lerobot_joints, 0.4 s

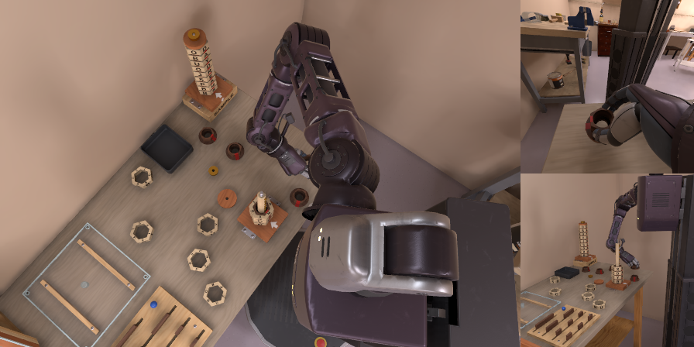R joints 56 73 -123 103 -77 63 85, 93 -341 62, -47 -32 -82, -57 82 0, 35, tips 13 16 104, 20 64 105, 5 63 105, -8 33 51, -18 33 46. Torso joints 758. Base. Camera 177 49 1083, 5 -31 -95, -99 -14 0
{"j1.pos": 55.8, "j2.pos": 72.8, "j3.pos": -123.3, "j4.pos": 102.9, "j5.pos": -77.3, "j6.pos": 63.1, "j7.pos": 85.1, "grip.pos": 43, "thumb_x.pos": 12.7, "thumb_y.pos": 15.8, "thumb_z.pos": 104.1, "index_x.pos": 19.6, "index_y.pos": 63.6, "index_z.pos": 105.4, "middle_x.pos": 5.2, "middle_y.pos": 63.3, "middle_z.pos": 105.2, "ring_x.pos": -8.5, "ring_y.pos": 33.3, "ring_z.pos": 50.8, "little_x.pos": -18.1, "little_y.pos": 33.4, "little_z.pos": 45.8, "t1.pos": 758.3, "forward.pos": 0.0, "left.pos": 0.0, "turn_left.pos": 0.0}

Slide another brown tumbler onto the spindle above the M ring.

{"j1.pos": 62.9, "j2.pos": 77.8, "j3.pos": -116.3, "j4.pos": 106.3, "j5.pos": -64.7, "j6.pos": 68.3, "j7.pos": 95.1, "grip.pos": 25, "thumb_x.pos": 13.7, "thumb_y.pos": 33.8, "thumb_z.pos": 100.1, "index_x.pos": 18.7, "index_y.pos": 54.3, "index_z.pos": 104.0, "middle_x.pos": 4.9, "middle_y.pos": 54.7, "middle_z.pos": 102.8, "ring_x.pos": -8.4, "ring_y.pos": 34.3, "ring_z.pos": 48.2, "little_x.pos": -18.0, "little_y.pos": 34.7, "little_z.pos": 43.2, "t1.pos": 758.3, "forward.pos": -0.1, "left.pos": 0.0, "turn_left.pos": 0.0}
